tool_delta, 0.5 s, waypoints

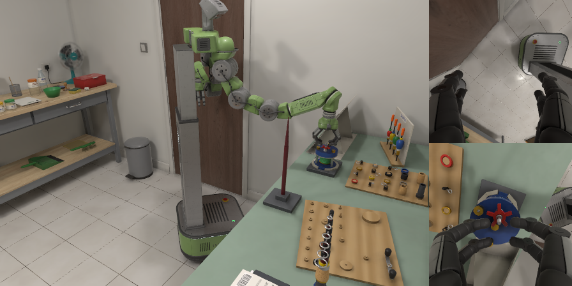R 544 685 1461, 0 100 0, -97 0 26, 30, tips 18 -23 131, 18 23 131, -18 23 131, -18 -22 131. L -127 696 2303, 0 100 0, 19 0 -98, 126, tips 18 74 147, 18 -74 147, -18 -74 147, -18 74 147. Base. Camera 820, -1 41 91, 100 3 0

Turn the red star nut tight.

R500499507500500502501t500500500i500500500m500500500r500500500 L500500500 B500500500
